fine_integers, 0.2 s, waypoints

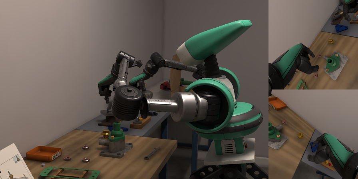R 465 -214 208, -1 1 -100, 100 1 -1, 21, tips 15 20 125, 16 70 126, 6 43 74, -10 40 66, -22 39 60. L 503 36 238, 1 1 -100, -89 45 0, 21, tips 15 -20 125, 16 -69 126, 6 -43 74, -10 -40 66, -21 -39 60. Base. Camera -102 1554 575, 31 -94 -17, -95 -31 1
46515,-21353,20771,-22028,-22218,8,2124,1509,2024,12480,1559,6958,12562,602,4338,7420,-977,4017,6635,-2151,3856,5992,50322,3627,23792,-16486,26648,25,2108,1511,-2024,12481,1554,-6923,12559,620,-4340,7421,-971,-4016,6621,-2146,-3864,5981,0,0,0

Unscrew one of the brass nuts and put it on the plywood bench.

46530,-21350,20665,-22033,-22216,11,1427,1561,2774,12280,1660,5991,12312,600,4343,7320,-978,4020,6526,-2092,3906,5889,49973,4466,23356,-15008,27520,16,1374,1564,-2774,12281,1654,-5906,12309,618,-4344,7321,-972,-4019,6511,-2137,-3914,5879,-19,2,0
